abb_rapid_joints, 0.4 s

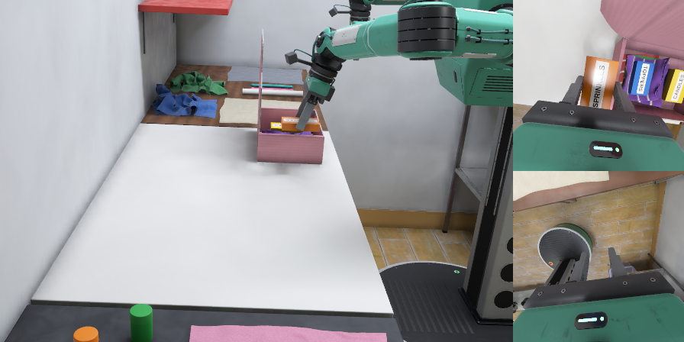R joints 83 100 -78 139 94 -92 39, 324 -432 192, 0 0 -100, -1 -100 0, 36. L joints 100 44 -109 120 70 -71 80, 555 175 133, 34 0 -94, 0 -100 0, 54. Torso joints 615. Base. Camera 688 1598 570, -2 -93 -38, -100 0 4
T_ROB_R: MoveAbsJ [82.7,100.2,-78.0,138.7,94.2,-92.0,39.1], vmax, fine, tool0;
T_ROB_R: g_MoveTo 36.4;
T_ROB_L: MoveAbsJ [99.9,44.4,-109.2,120.0,69.7,-71.4,80.0], vmax, fine, tool0;
T_ROB_L: g_MoveTo 54.2;
Set_torso [615.0];
Set_base [0.0,0.0,0.0];

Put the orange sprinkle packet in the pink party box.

T_ROB_R: MoveAbsJ [82.7,100.2,-77.9,138.7,94.4,-92.1,39.0], vmax, fine, tool0;
T_ROB_L: MoveAbsJ [98.6,32.3,-107.7,115.3,70.3,-73.0,87.2], vmax, fine, tool0;
T_ROB_L: g_MoveTo 51.6;
Set_torso [614.1];
Set_base [0.1,0.1,0.0];
